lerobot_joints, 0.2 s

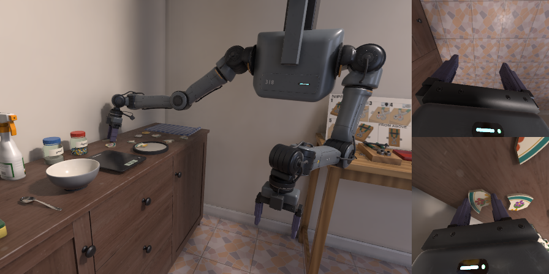R joints 18 45 71 43 -43 -81 -13, 294 -842 817, 21 -9 -97, 37 93 0, 47. L joints 8 -3 -20 94 -1 -103 20, 454 96 760, 0 0 -100, 0 100 0, 94. Torso joints 407. Base. Camera 1053 193 1171, -84 -48 -26, -51 86 5
{"right_j1.pos": 18.1, "right_j2.pos": 44.6, "right_j3.pos": 71.0, "right_j4.pos": 43.5, "right_j5.pos": -42.5, "right_j6.pos": -80.6, "right_j7.pos": -12.9, "right_grip.pos": 50, "left_j1.pos": 8.1, "left_j2.pos": -3.1, "left_j3.pos": -19.5, "left_j4.pos": 94.0, "left_j5.pos": -0.7, "left_j6.pos": -102.8, "left_j7.pos": 20.5, "left_grip.pos": 100, "t1.pos": 407.3, "forward.pos": 0.0, "left.pos": 0.0, "turn_left.pos": 0.0}

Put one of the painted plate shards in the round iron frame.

{"right_j1.pos": 17.4, "right_j2.pos": 43.4, "right_j3.pos": 72.6, "right_j4.pos": 45.6, "right_j5.pos": -44.0, "right_j6.pos": -81.9, "right_j7.pos": -12.3, "right_grip.pos": 38, "left_j1.pos": 8.1, "left_j2.pos": -3.1, "left_j3.pos": -19.5, "left_j4.pos": 94.0, "left_j5.pos": -0.7, "left_j6.pos": -102.7, "left_j7.pos": 20.5, "left_grip.pos": 100, "t1.pos": 407.4, "forward.pos": 0.0, "left.pos": 0.1, "turn_left.pos": 0.0}
